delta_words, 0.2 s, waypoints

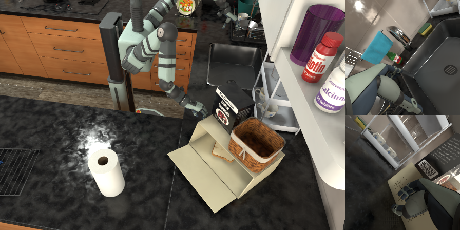R 166 930 824, 32 94 -10, 89 -33 -31, 24, tips 13 21 104, 18 58 105, 3 58 105, -11 58 102. L 413 812 1518, 0 100 0, -99 0 15, 81, tips 13 10 103, 18 -89 104, 3 -89 105, -11 -90 102. Camera 995, 2 75 66, 100 -2 0

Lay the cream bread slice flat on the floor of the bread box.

R right 80 down 20 away 50 tipaway 4 cw 2 tipright 1 close 1i500500500m500500500r500500500 L right 0 tipaway 0
